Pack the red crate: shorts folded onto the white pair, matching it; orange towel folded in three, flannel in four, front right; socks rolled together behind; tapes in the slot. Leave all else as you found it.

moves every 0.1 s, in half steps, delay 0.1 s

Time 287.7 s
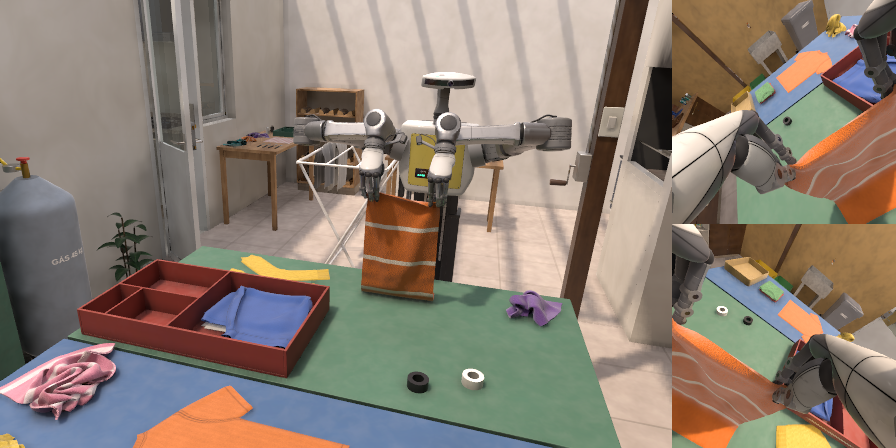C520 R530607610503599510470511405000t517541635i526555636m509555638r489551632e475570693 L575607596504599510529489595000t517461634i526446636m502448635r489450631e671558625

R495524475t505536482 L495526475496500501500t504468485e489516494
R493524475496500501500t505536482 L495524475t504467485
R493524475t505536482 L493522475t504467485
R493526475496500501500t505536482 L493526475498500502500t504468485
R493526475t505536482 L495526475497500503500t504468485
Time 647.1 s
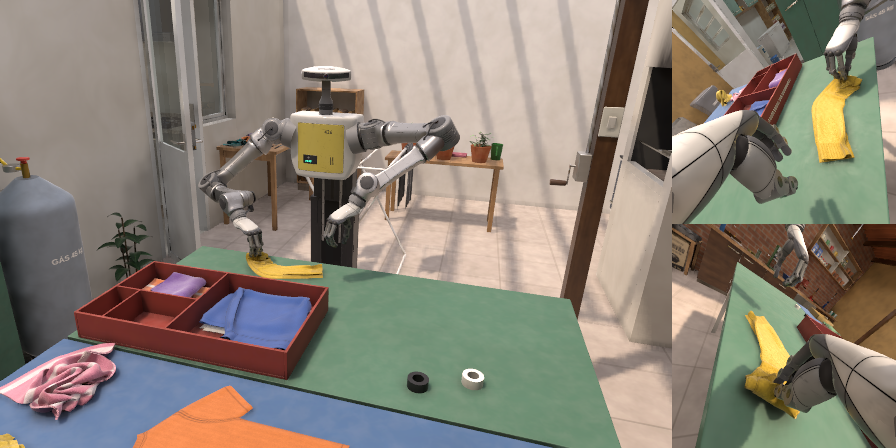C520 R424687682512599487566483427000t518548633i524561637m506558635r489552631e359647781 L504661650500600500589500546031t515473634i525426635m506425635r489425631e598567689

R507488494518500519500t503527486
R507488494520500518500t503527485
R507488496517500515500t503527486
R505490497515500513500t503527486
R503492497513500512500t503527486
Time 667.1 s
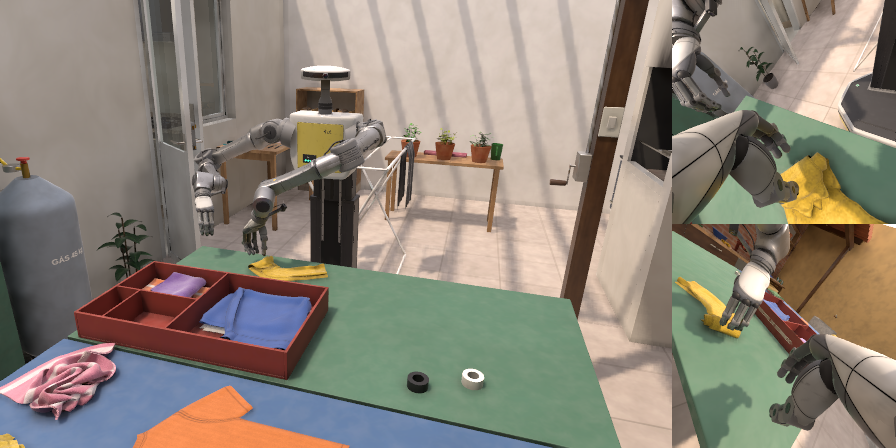C520 R374673702506597475524474406040t514523634i525579635m507579636r489579631e346628824 L428683675515598485568479430044t514479634i525419635m506419635r489419631e512586674

L502502502
L502506502
L500508502498502498500
L500512502
L500516502498504498500
L500518502498504498500
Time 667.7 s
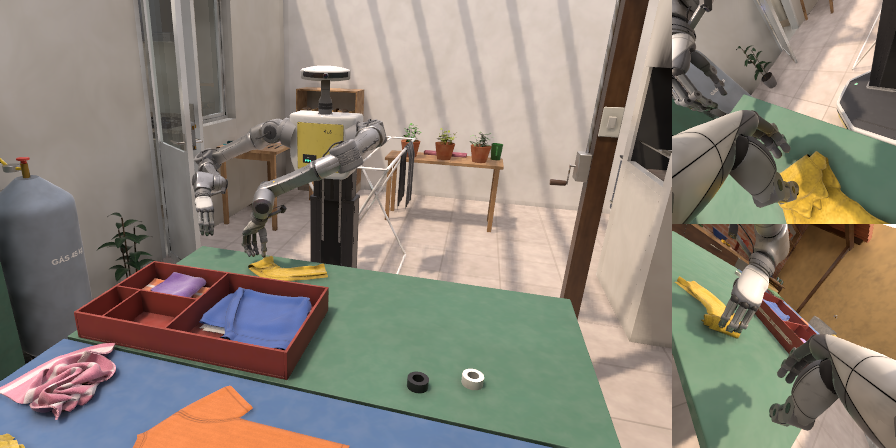C520 R374673702506597475524474406040t514523634i525579635m507579636r489579631e346628824 L428686675516597484567478429044t514479634i525419635m506419635r489419631e510589675

L500518502498502498500
L502520502
L502518502e487514505
L502514502
L502508500
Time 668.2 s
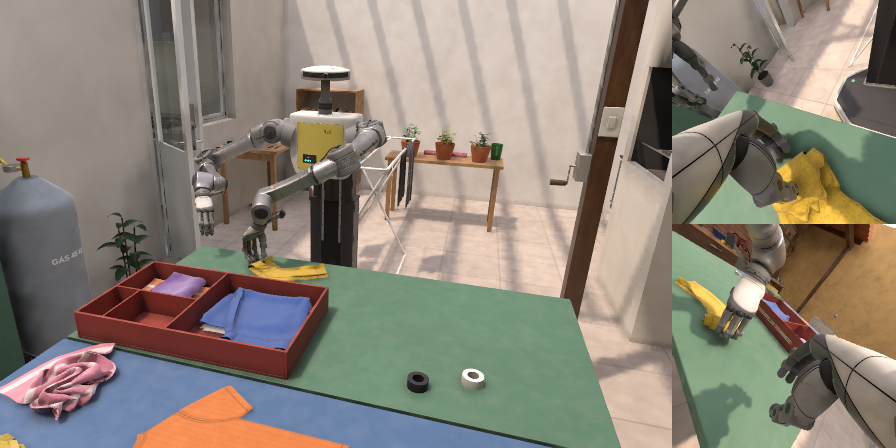C520 R374673702506597475524474406040t514523634i525579635m507579635r489579631e346628824 L428691675516597483566476428044t514479634i525419635m506419635r489419631e508592676

L504506499
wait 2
L502498502
hold
Lt500499500i500501500m500501500r500501500
L504498501498500498500t500496500r500504500
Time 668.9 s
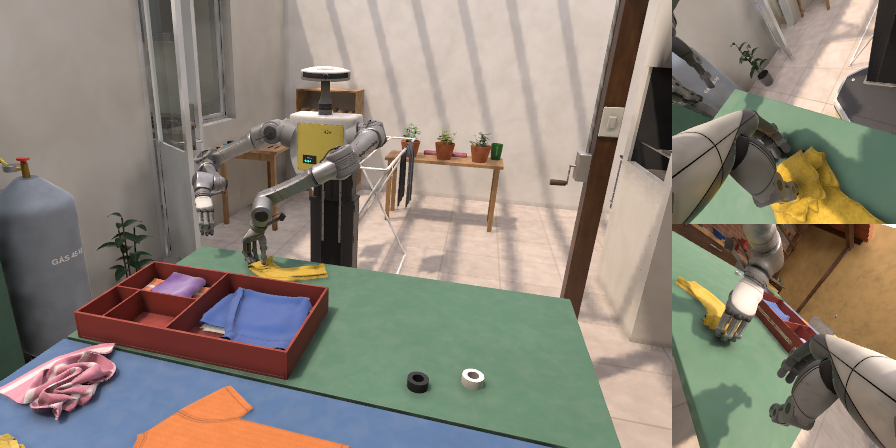C520 R374673702506597475524474406040t514523634i525579635m507579636r489579631e346628824 L428693675516597482566476428044t514479634i525419635m506419635r489419631e508592676

L506498499t501491499i499505500m500502500r500505500
L506498499495502497500t500498500i500502500m500502500r500502500
L508498498493502495500t500498500i500504500m500505500r500503500
L506498499492500491500t500498500i500504500r500503500
L506498499490500490500i500504500m500505500r500505500
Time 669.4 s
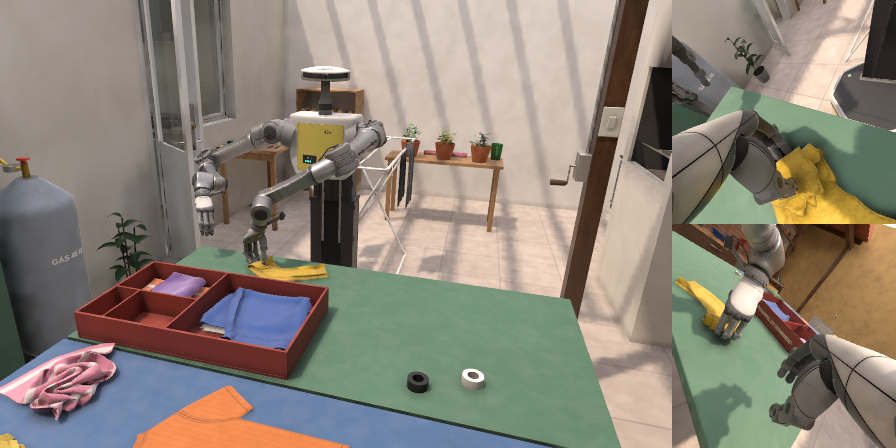C520 R374673702506597475524474406040t514523634i525579635m507579636r489579631e346628824 L429693674520595478564470429033t515473634i525425635m506424635r489425631e506590676

L504498499488500490500t500497500i500504500m500505500r500504500
L504498501488500490500t500498500i500504500m500505500r500504500
L504500501487500488500t500497500i500504500m500504500r500503500
L502498500487500488500i500505500m500504500r500504500
L502498500487500488500t500497500
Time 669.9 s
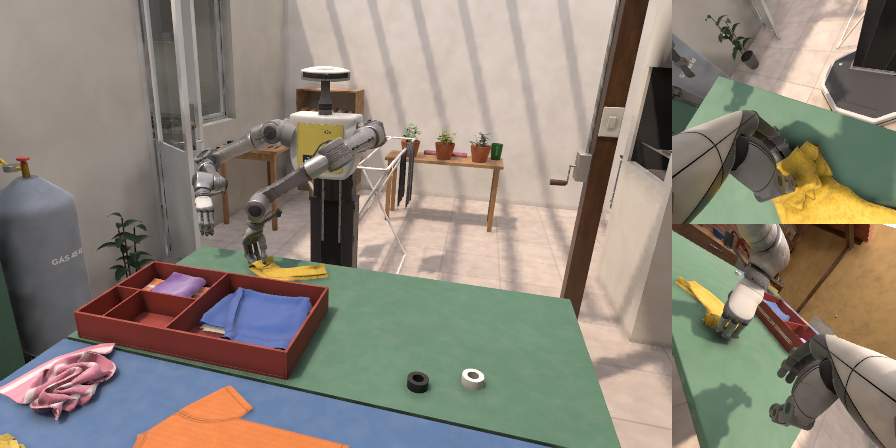C520 R374673702506597475524474406040t514523634i525579635m507579635r489579631e346628824 L430693673530590467560456434022t515469634i525431635m506431635r489431631e500586679

L504498501488500490500t500497500i500504500m500504500r500503500e466490515
L504500501488500490500t500497500
L502500502487500488500t500497500i500502500r500502500
L502500502488500490500t501497500m500501500
L502498502490500492500t500495499i500503499m500502499r500503500
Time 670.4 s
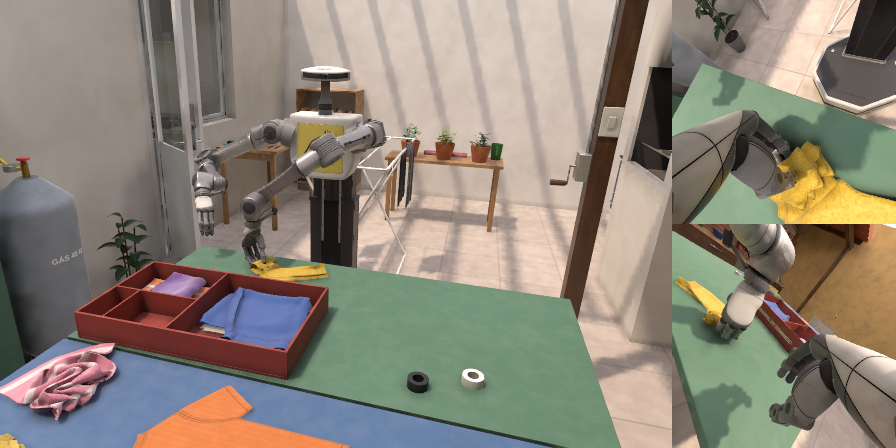C520 R374673702506597475524474406040t514523634i525579635m507579636r489579631e346628824 L430693672539582458555443439014t516465634i525435635m506435635r489434631e492584683

L504498501492500493500t501484495i499510497m500505498r500506500
Lt502476491i498515495m500508497r500506500
L502500502498500498500t501482493i498511496m500506498
Lt501485495i499509497r500503500
Lt501488496i499507498m500504499
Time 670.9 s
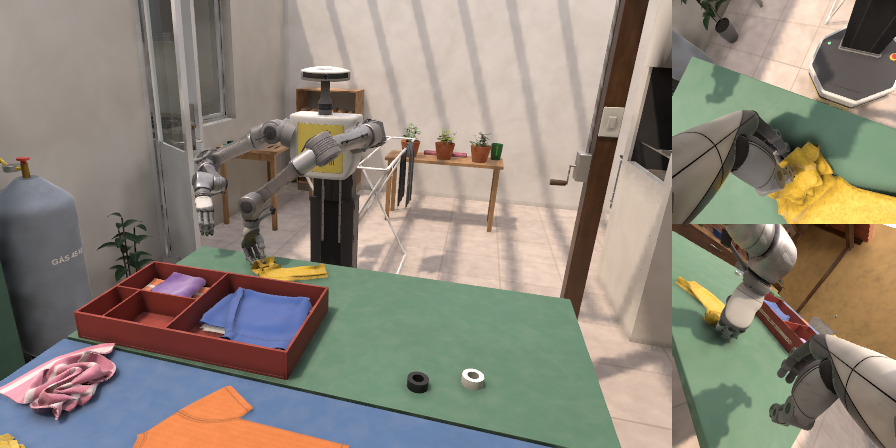C520 R374673702506597475524474406040t514523634i525579635m507579636r489579631e346628824 L431693672542579455553438442004t517460633i524440634m506438634r489441631e490583684

Lt500490497i499506498r500502500
Lt500493498i499505498m500503499r500502500
Lt500495499i499504499m500503500
Lt500497499i500503499
Lt500497499
Lt500498500i500502500r500501500
Lt500498500m500501499
Lt500499500i500501500
Li500502500m500501500r500501500
hold
Li500501500
Lr500501499
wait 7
Lt500499500
hold
hold
Lt500498500r500501500
hold
Li499502500m500501500
Lm500502500
Lt501492498i499505498m500503499
Lt502481493i498511495m500507497r500501500
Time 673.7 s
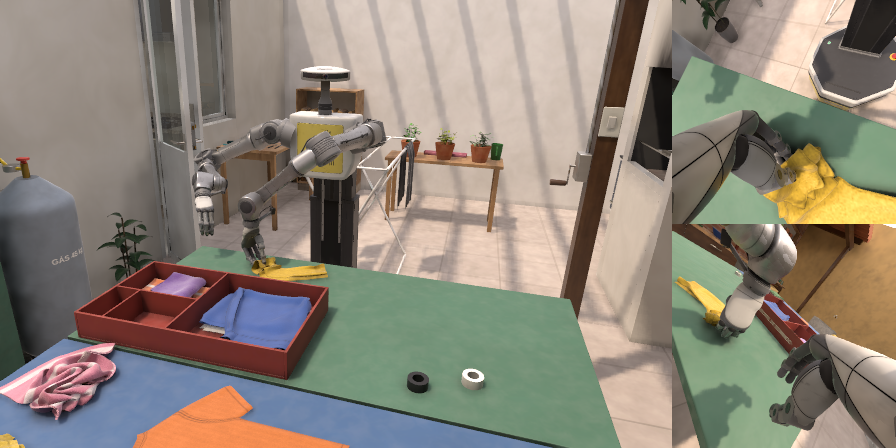C520 R374673702506597475524474406040t514523634i525579635m507579636r489579631e346628824 L431693672542579455553438442004t517461634i524441635m507441636r489446631e490583684

Lt504470488i497517493m499510496
Lt504466484i497519491m499511494
Lt504466484
Lt504466484i498520491r500501500
Lt504467484m499511495
Lt504467484
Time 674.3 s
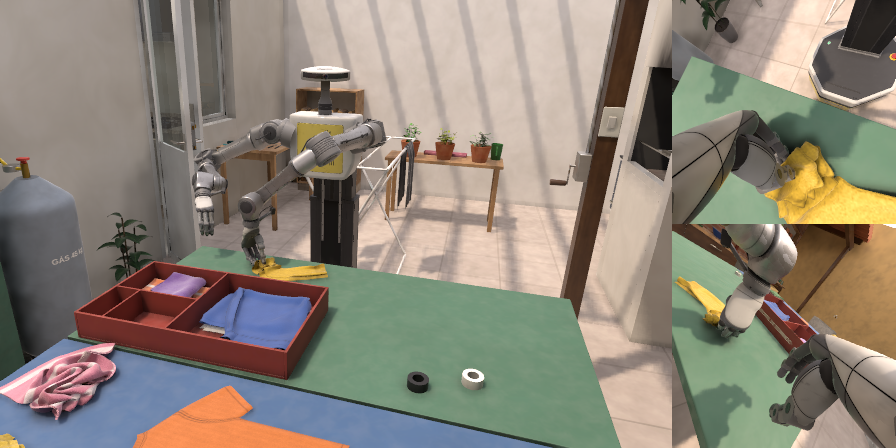C520 R374673702506597475524474406040t514523634i525579635m507579635r489579631e346628824 L431693672542579455553438442002t517460634i520441635m506442635r489447631e490583684

Lt504467484
Lt504467485
Lt504467485r500501500
L502496502500500502500t504466484
L504492499503500503500t504466484
L505488497506498507500t504466484
L507486496510494510500t504467484
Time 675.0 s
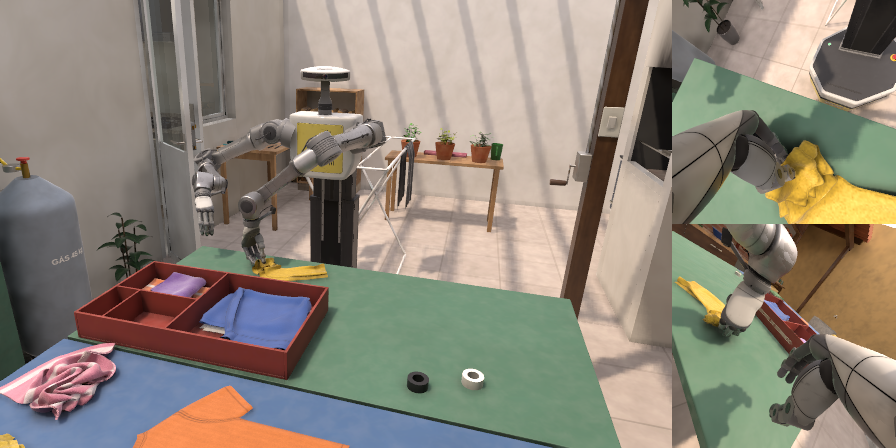C520 R374673702506597475524474406040t514523634i525579635m507579635r489579631e346628824 L431692672540581456555441440002t517460634i519441636m506442636r489448632e492583683

L509482496513492514500t504467485
L511478494516492517500t504467485
L510476492518492519500t504467485
L515480493518492519500t504467484e548502477
L515482493518490519500t504467484e551504479
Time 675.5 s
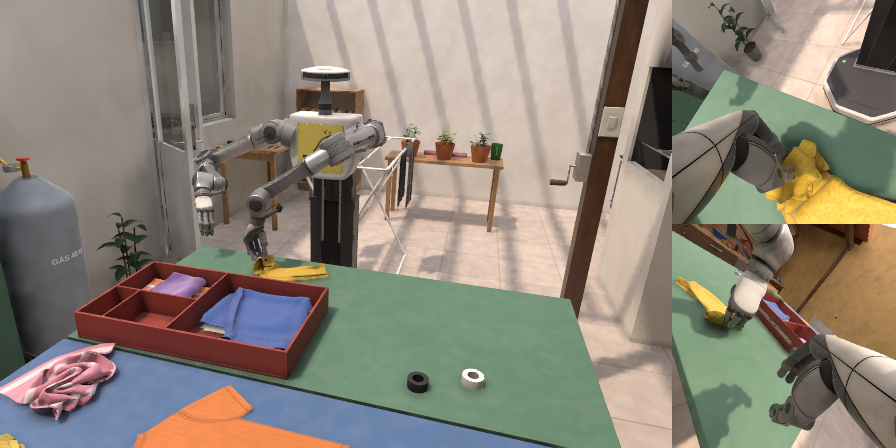C520 R374673702506597475524474406040t514523634i525579635m507579636r489579631e346628824 L433687671529591472567459437002t517459634i519441636m506442636r489448632e505582677

L512482491518490519500t504467484
L514484491516490519500t504467484
L516486490517492521500t504467484
L517486492517492521500t504467484
L517486492517490521500t504467484
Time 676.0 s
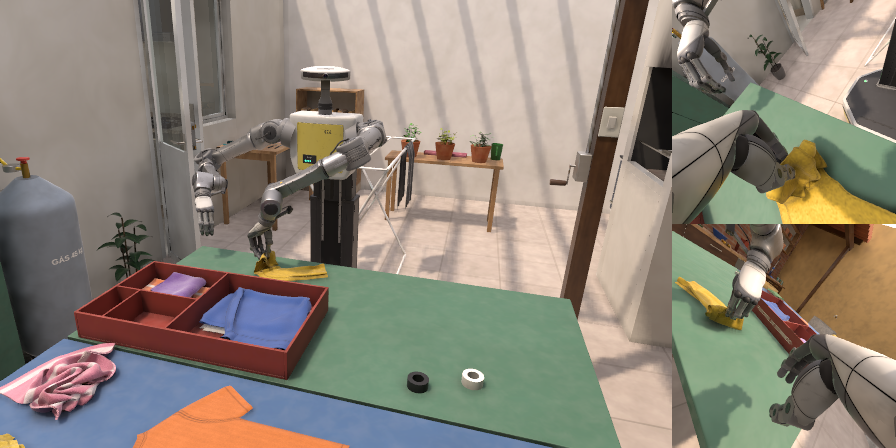C520 R374673702506597475524474406040t514523634i525579635m507579636r489579631e346628824 L435683669513598488577482439002t517459634i519440636m506442636r489448632e521586672

L514486491517490521500t504467484
L516490490517490521500t504467484
L519492492515490521500t504467484
L519494492515492521500t504467484
L519496492515492521500t504467484e547542502
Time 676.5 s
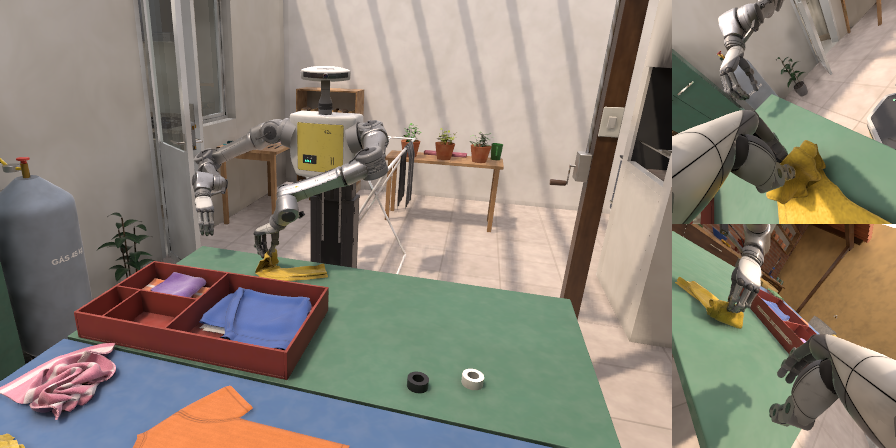C520 R374673702506597475524474406040t514523634i525579635m507579635r489579631e346628824 L438681667494600503583507445002t517459634i519440636m506442636r489448632e536595670

L519498492515490521500t504467484e546542504
L519500492513488522500t504468484
L519500492513488522500t504468484i502522490
L521500493513490524500t504468484
L521502493513490524500t504468485m500512494
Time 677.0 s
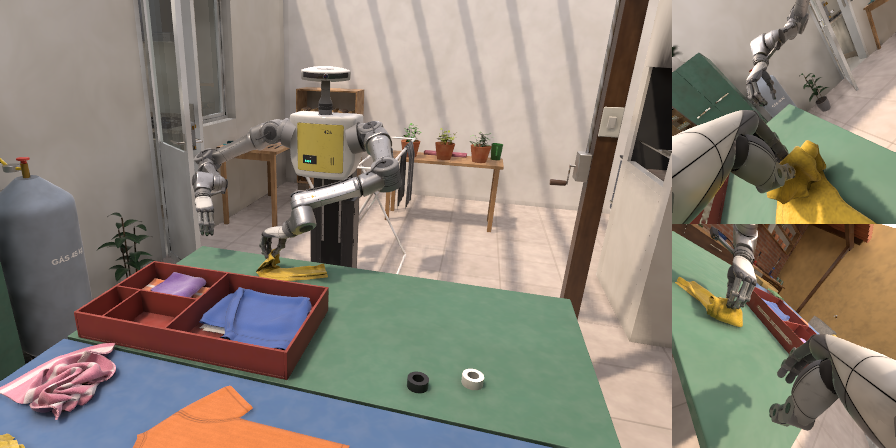C520 R374673702506597475524474406040t514523634i525579635m507579636r489579631e346628824 L442681664473595513584530455002t517458634i523440636m506441636r489447632e550606672

L521502493511488522500t504468485
L523502491511488522500t504468485i497522490r500501500
L521502493511490522500t504468485
L519504494509490521500t504468484
L516502497506490517500t504467484e523536520
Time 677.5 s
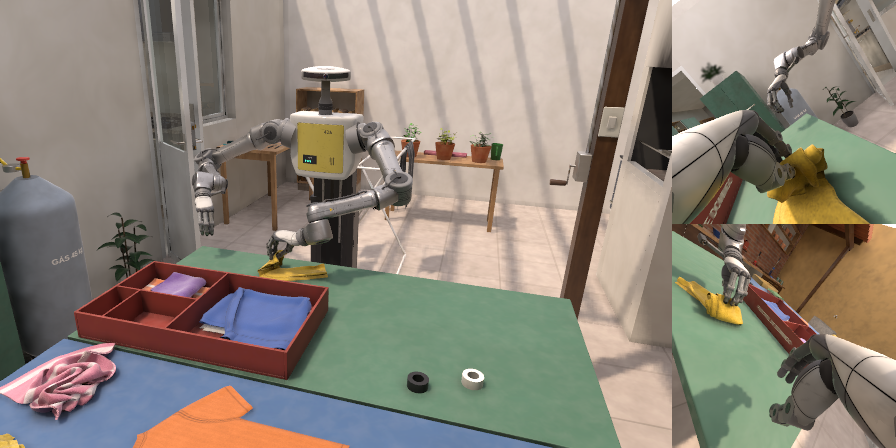C520 R374673702506597475524474406040t514523634i525579635m507579636r489579631e346628824 L446681662453587518580550468002t517459634i527441636m506440637r489447632e562620678

L514500497505494513500t504467484
L510500500504496507500t504467484m500514493
L504500501t504467484
L502500502500500502500t504467485
L500498502t504467485i494521491
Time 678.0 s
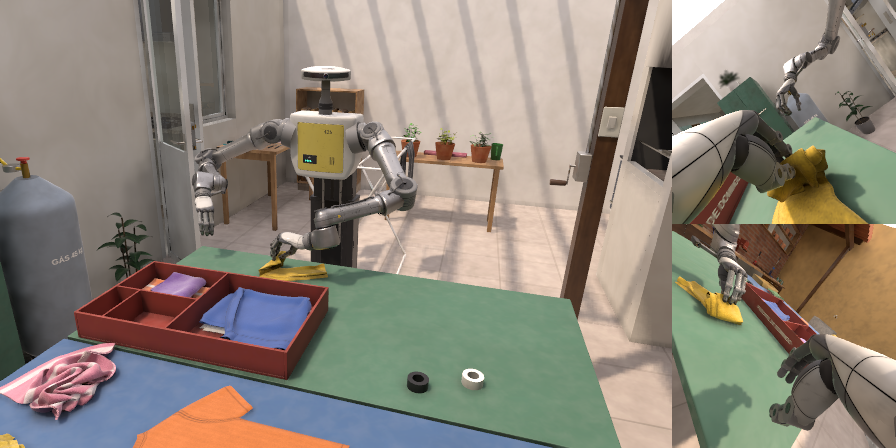C520 R374673702506597475524474406040t514523634i525579635m507579636r489579631e346628824 L448682662447583519578556472001t517458634i527442636m508440637r489447632e565623681

Lt504467485
Lt504467484i495522490
Lt504466484i497523490
Lt504466484
L504502499501496504500t504466484
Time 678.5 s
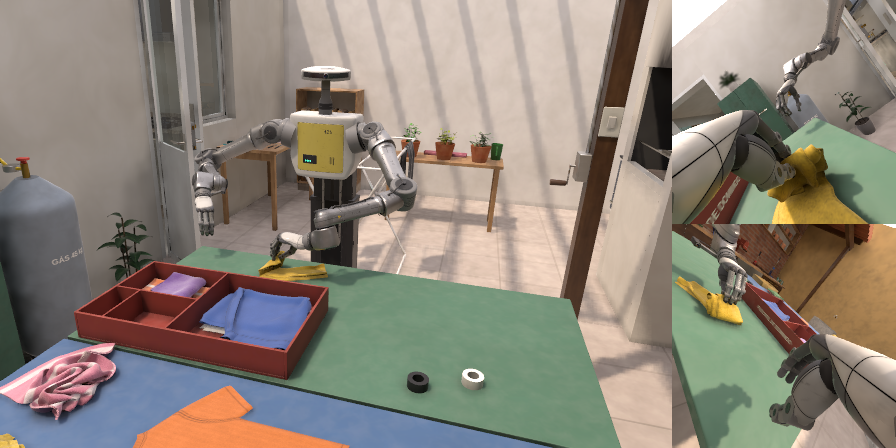C520 R374673702506597475524474406040t514523634i525579635m507579636r489579631e346628824 L448682662447583519578556472001t517458634i526442636m509440637r489448632e564624681

L506506499501492506500t504466484m497515493
L508510498502490510500t504466484
L510514498504488511500t504466484
L512518497505486513500t504466483
L512518497503484516500t504466483
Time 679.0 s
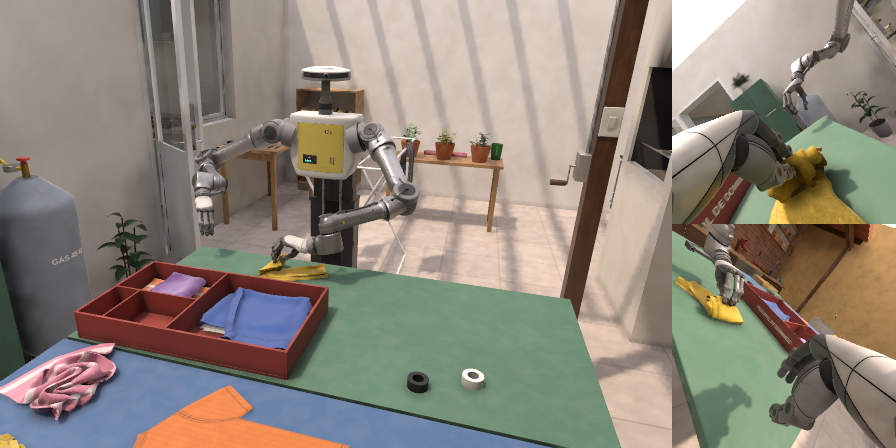C520 R374673702506597475524474406040t514523634i525579635m507579635r489579631e346628824 L449685661439577516575563481001t517458634i527442637m507440637r489448632e568631686

L510518498501484514500t504466483e515556540
L510514498503486512500t504466483e510550537
L508510498502490510500t504466484
L506506499501494506500t504466484
Lt504466484
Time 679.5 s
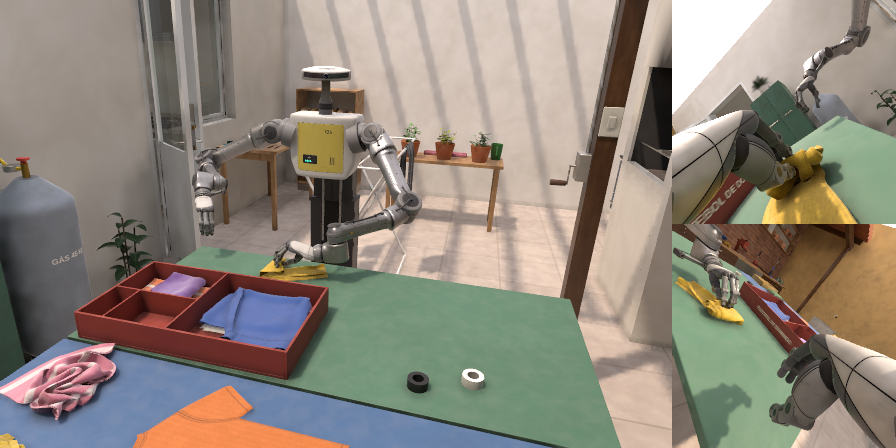C520 R374673702506597475524474406040t514523634i525579635m507579636r489579631e346628824 L450688660430571510570570490001t517458634i527442637m507440638r489448632e571641693

Lt504466484
Lt504466484
Lt504466483
Lt504466483
Lt504466484
L502498502500500498500t504466484
L502498502499500494500t504467484i494521490
L500498502498500490500t502478491i495514494m499510494r500497499
L501500504497500488500t501492498i498505498m500504497r500494499
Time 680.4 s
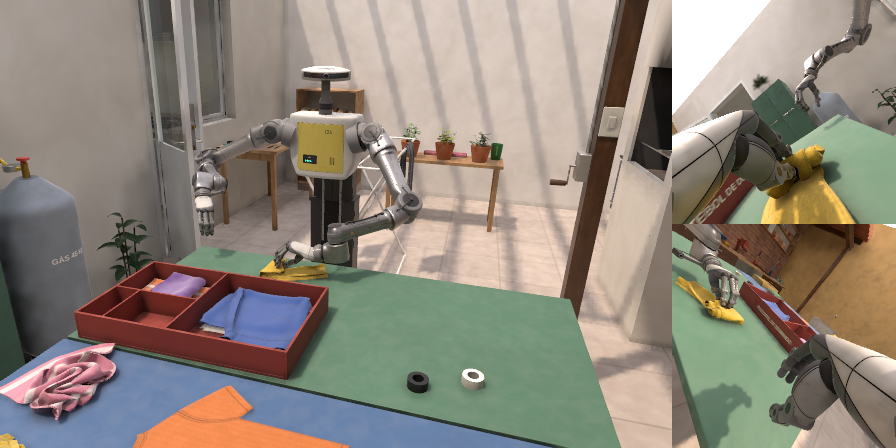C520 R374673702506597475524474406040t514523634i525579635m507579636r489579631e346628824 L450688659432573509572568490002t517458634i525441637m507440637r489448632e572639692

L502500502497500486500t499503500i501496499m500497498r500490500
L504498501497500484500t500499500i500500498m500500498r500495500
L504498501496500482500t500503499i500497498m500498498r500494500
L504498501496498482500t500501500i500500499m500500499r500498500
L503498503498500482500t499504499i500496499m500496499r500495500
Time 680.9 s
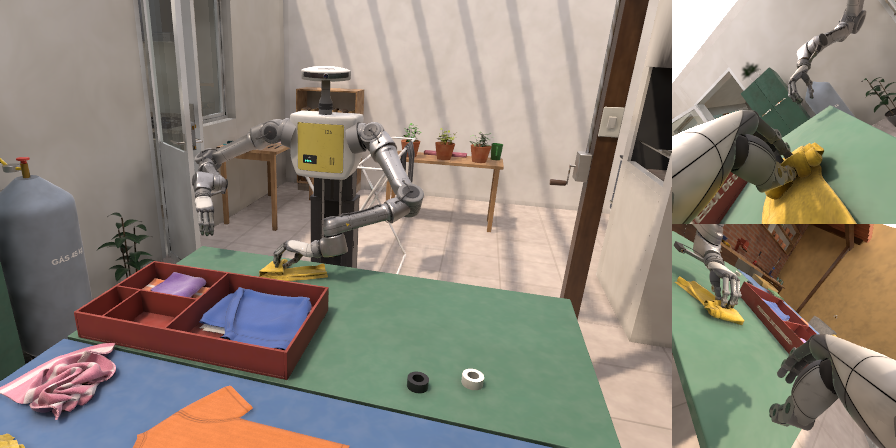C520 R374673702506597475524474406040t514523634i525579635m507579636r489579631e346628824 L451689659443582507581557489008t517462634i525437635m507437635r489438631e572628685

L504498501498500482500i500497500m500497500r500497500
L504496501496500482500t499506500i500495501m500494501r500494500
L504496501496500482500t499503500i500497501m500497501r500497500
L506496501498500482500t499505500i500495500m500495500r500495500
L506498501499500484500t500502500i500497500m500498500r500498500
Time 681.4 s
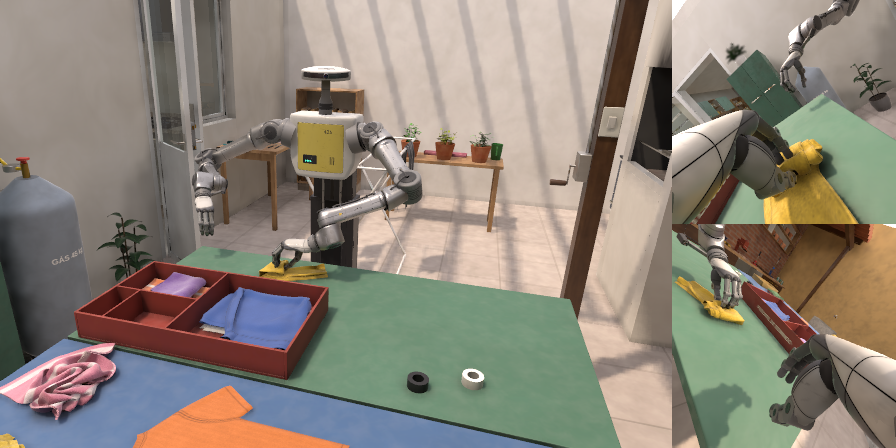C520 R374673702506597475524474406040t514523634i525579635m507579636r489579631e346628824 L452689659457590505590543488019t516467634i525432635m507432635r489431631e567611677

L506498501497500484500t499505500i500495500m500495500r500495500e462432473
L507498503496500482500t500502500i500498500m500498500r500497500
L508496500496500480500t499505500i500495500m500495500r500495500
L512496499498500482500t500502500i500498500m500498500r500498500
L514496499499500486500t499505500i500495500m500495500r500496500
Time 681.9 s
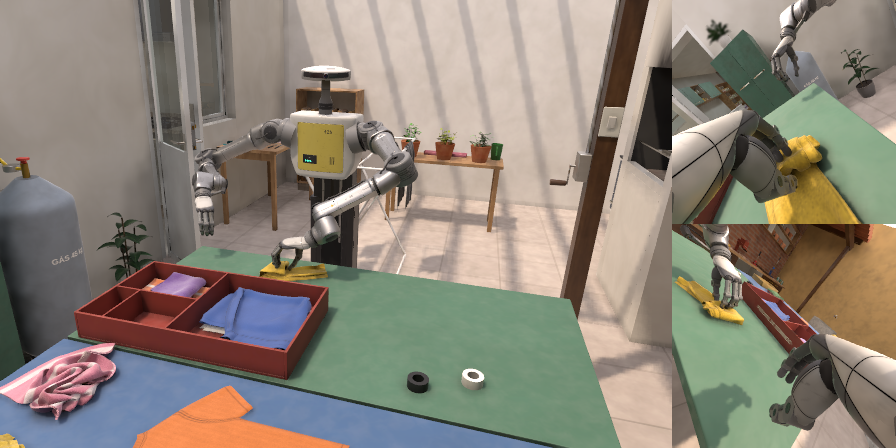C520 R374673702506597475524474406040t514523634i525579635m507579635r489579631e346628824 L454690659472596503595528487031t515473634i525426635m507425635r489425631e557592671

L512498499497500488500t500502500i500498500m500498500r500498500
L510498500498500490500t499505500i500495500m500496500r500495500
L506496501498500492500t499507500i500493500m500494500r500493500
L504498501t498510500i500491500m500491500r500490500
Lt499508500i500492500m500492500r500492500
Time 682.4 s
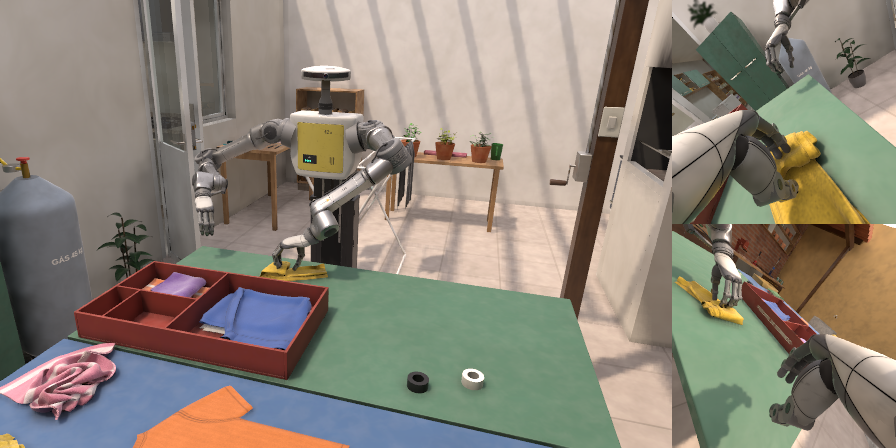C520 R374673702506597475524474406040t514523634i525579635m507579636r489579631e346628824 L457689659481598502597519487046t514480634i525418635m507418635r489417631e552584670

Lm500495500r500495500
hold
Lt500501500
hold
L501498504
hold
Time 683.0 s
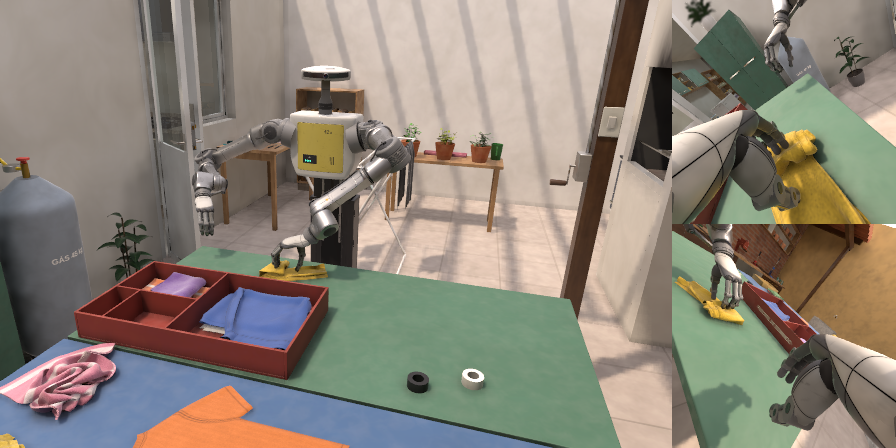C520 R374673702506597475524474406040t514523634i525579635m507579635r489579631e346628824 L457689659481598502597519487059t512487634i525411635m507412635r489411631e552584670

L501498504
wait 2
L500494502500502498500
L500488500501504494500
L498482500500506490500
L495478503499508486500
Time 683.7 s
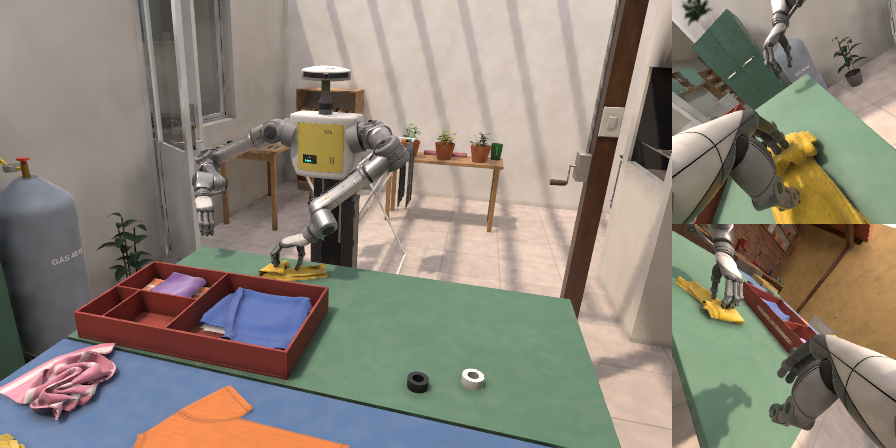C520 R374673702506597475524474406040t514523634i525579635m507579635r489579631e346628824 L457688659484599502598516485059t512487634i525411635m507412635r489411631e549581669

L491478504498508482500
L489480504495508478500
L483484506495510477500
L477490509495510477500t500499500r500501500
L472494512493510477500i500501500m500501500
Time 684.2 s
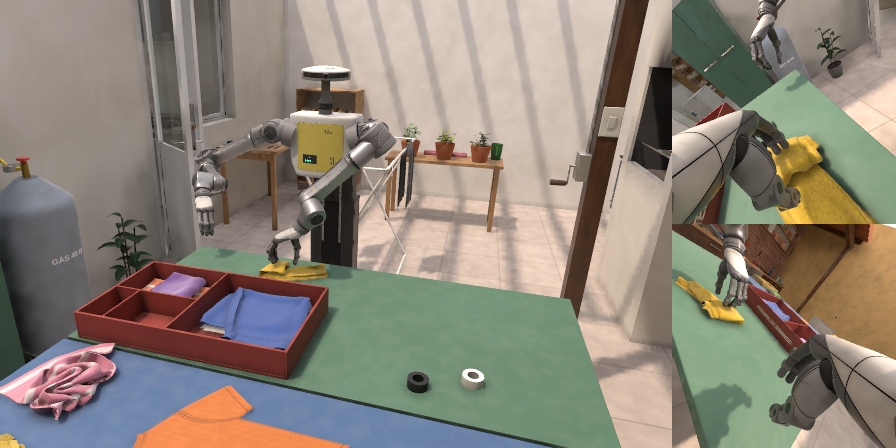C520 R374673702506597475524474406040t514523634i525579635m507579636r489579631e346628824 L454684660502600500597498477059t512487634i525411635m507412635r489411631e532569671

L468494511493510479500t500498500i500502500m500502500r500502500
L464494514493510479500t500496500m500501500
L462498514492510481500t500492500i499504500m500502500r500502500
L459502517492512483500t500499500i500501500m500501500
L459508517494512483500t500496500i500503500m500503500
